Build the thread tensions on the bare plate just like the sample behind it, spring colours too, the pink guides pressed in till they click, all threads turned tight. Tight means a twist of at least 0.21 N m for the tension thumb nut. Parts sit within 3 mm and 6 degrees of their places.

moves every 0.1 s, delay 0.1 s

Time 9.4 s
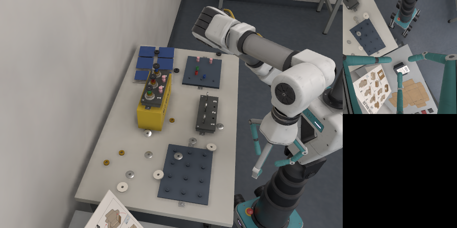C548 R565676364500600500539500408044t500472670i524514672m476514672e533624447

R503469499t500499500i501500500m499500500e493494492
R502466499500500501500t500505497i494497497m506497497e495489493
R502466499t500500498i500500495m500500495e497485494
R501469499t500505495i495497494m505497494e498483496
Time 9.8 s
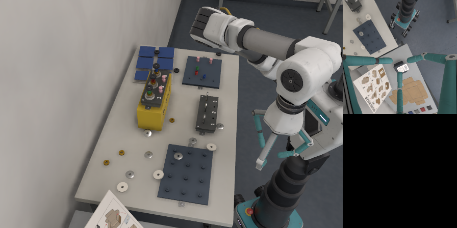C548 R565666364500600500539500408036t500475667i520512669m480512669e532620444

R501470500t500496500i505502499m495502499e498482497
R501471500e498481498
R501471499e498481497
R501471499i501501500m499501500e498480497
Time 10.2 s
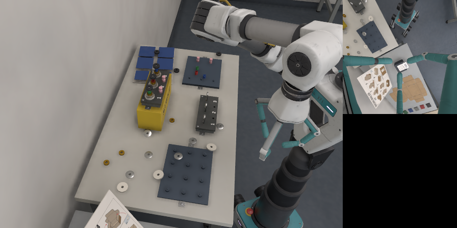C548 R565657364500600500539500408045t500471667i525514668m475514668e531614443

R501470499e498480497
R501470499e498480497
R502471499e498480497
R502471499e498480497
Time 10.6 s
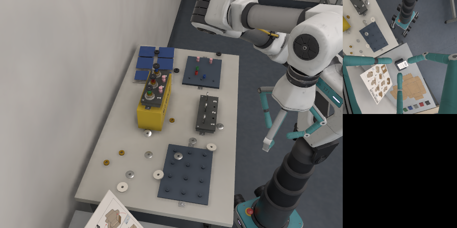C548 R565648364500600500539500408045t500471667i525514667m475514667e531608442

R502472499e497481497
R501471499e497481497
R501472499e497482496
R501475499e496484496
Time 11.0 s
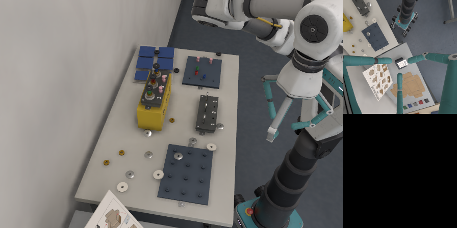C548 R565639364500600500539500408045t500471667i525514667m475514667e530601441

R502482499e495489497
Re495496497
hold
hold
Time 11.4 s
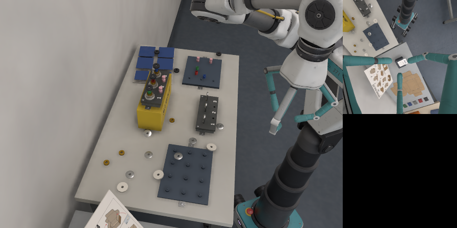C548 R565635364500600500539500408045t500471667i525514667m475514667e529598440

R502498499
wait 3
R501499497499501500500
R500500495498503500500
R499501491496505500500
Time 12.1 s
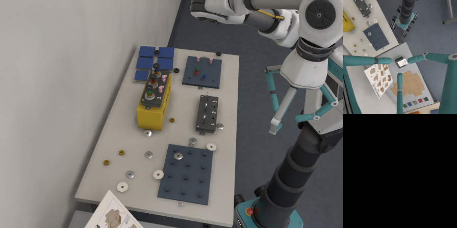C548 R565635364500600499539499408045t500471667i525514667m475514667e529598439

R498502487493508500500e498500507
R496502482491511500500e497500509
R495502478488514501500e497499511
R492501474485516501500e496500512
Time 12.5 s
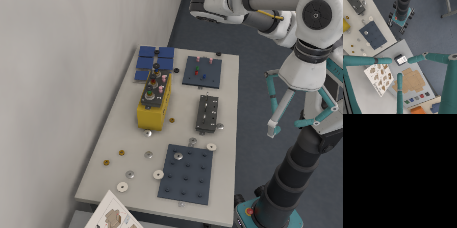C548 R563635359500600492530493405045t500471667i525514667m475514667e529598441

R491501470483518500500e495501515
R489499467480519499500e495501517
R488496464478520499500e495501518
R487493462475520498500e494502520
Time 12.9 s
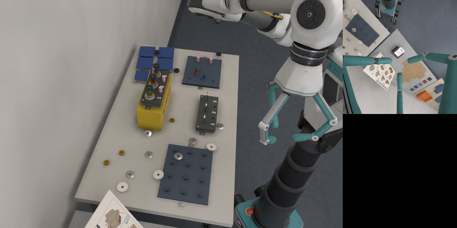C548 R560636349496597474511475404045t500471667i525514667m475514667e528598446

R487489461473520497500e494501522
R488485460471519495500e494502524
R490481461469517493500e494502526
R493476463467514492500e494503528
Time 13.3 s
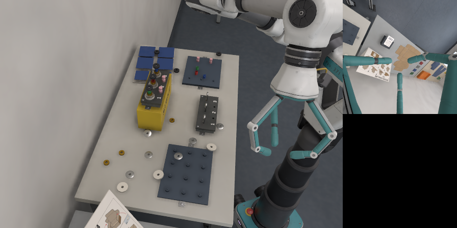C548 R554631333490584446487445417045t500471667i525514667m475514667e526598452

R499472467467511490500e494503530
R506469472466507488500e495503531
R515467478467503486500e495504532
R525468485468498484500e495505533
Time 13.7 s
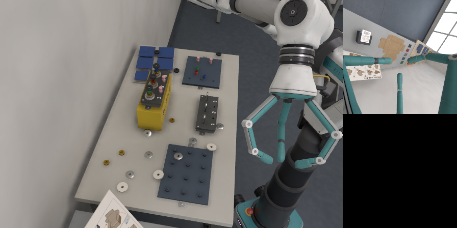C548 R554620321492560421471422444045t500471667i525514667m475514667e525598460

R536469494470493482500e496506533
R548473504474487480500e496507536
R558478516477482480500e497508536
R559484525480478486500e497511536
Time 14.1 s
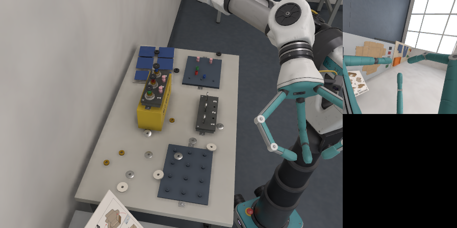C548 R568609320510534406459416465045t500471667i525514667m475514667e525598470

R545489527481477500500e495517533
R526490524480480515500e493523528
R509483519476482526500e492527523
R498475515472483533500e491530519
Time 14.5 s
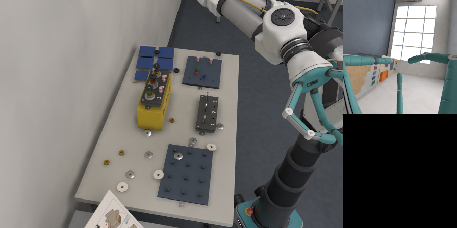C548 R580604328529515405472407477045t500471667i525514667m475514667e523604479

R493475515471484537500
R491483517473484541500
R492495519476484542500e493531513
R493509520480483543500e493532510
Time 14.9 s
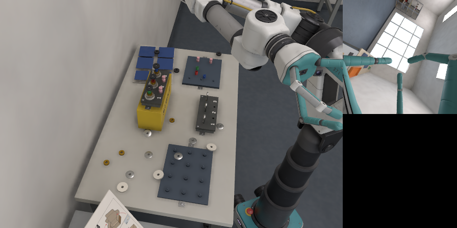C548 R578597333540503409510401502045t500471667i525514667m475514667e521612484

R491526519485483543500e493533506
R484544518491483544500e494532504
R475559517497485544500e495530504
R464572517503487543500e496528504
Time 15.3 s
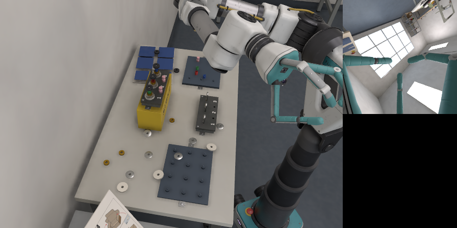C548 R575605340554510416552418523045t500471667i525514667m475514667e519622485

R452582518509490542500e497525505
R440588519514492540500e497525504
R431591523518495538500e498523504
R424592528521497535500e499521503
